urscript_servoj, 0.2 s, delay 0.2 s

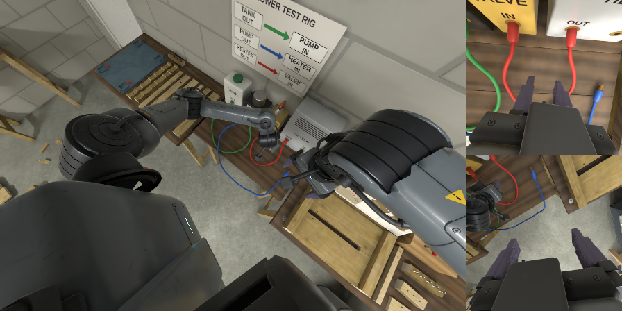R joints 118 9 -103 108 -74 24 -171, 392 11 421, 0 0 -100, 0 -100 0, 94. L joints 40 37 -59 92 -67 -54 131, 511 207 112, 35 7 -94, 22 -98 0, 35. Torso joints 726. Base. Camera 187 44 870, 16 27 -95, 85 -52 0
servoj([2.0583, 0.1643, -1.7930, 1.8856, -1.2872, 0.4143, -2.9859]) # right
rq_move(0) # right
servoj([0.6894, 0.6393, -1.0323, 1.6093, -1.1640, -0.9433, 2.2938]) # left
rq_move(159) # left
set_torso([0.726])
set_base([0.000, 0.000, 0.0000])

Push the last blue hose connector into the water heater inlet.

servoj([2.0566, 0.1655, -1.7940, 1.8871, -1.2858, 0.4117, -2.9855]) # right
servoj([0.7301, 0.4128, -1.0924, 1.4943, -1.2117, -1.0410, 2.3541]) # left
set_torso([0.727])
set_base([0.000, 0.000, -0.0001])
